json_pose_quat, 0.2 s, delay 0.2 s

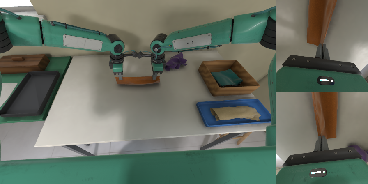R 607 -125 79, 0 1 -100, 100 1 0, 2. L 612 74 81, 0 -1 -100, -100 -1 0, 2. Head -3 53. Camera 131 -4 572, 60 -3 -80, -5 -100 0
{"right": {"position": [0.607, -0.125, 0.079], "rotation": [0.003, -0.705, -0.709, -0.002], "gripper": 0.002}, "left": {"position": [0.612, 0.074, 0.081], "rotation": [0.002, 0.711, -0.703, 0.003], "gripper": 0.002}, "head": [-0.050, 0.923]}

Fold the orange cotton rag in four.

{"right": {"position": [0.566, -0.125, 0.049], "rotation": [0.004, -0.705, -0.710, -0.002], "gripper": 0.000}, "left": {"position": [0.571, 0.074, 0.051], "rotation": [0.003, 0.711, -0.703, 0.002], "gripper": 0.004}}
